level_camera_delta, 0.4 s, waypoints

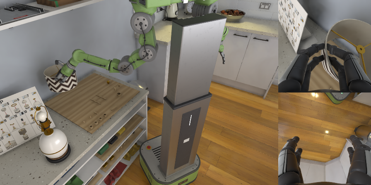R 619 790 1454, 0 100 0, -94 0 34, 126, tips 18 -74 147, 18 74 147, -18 74 147, -18 -74 147. L -567 712 1087, -71 70 1, -9 -11 99, 0, tips 18 7 146, 18 -5 146, -18 -5 146, -18 6 146. Base. Camera 1734, -2 61 79, 100 3 0

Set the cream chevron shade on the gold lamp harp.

R500500500500500500500i500500500m500500500r500500500 L485371421500473500500t501479488i500529482m500531481r500469480 B500500500
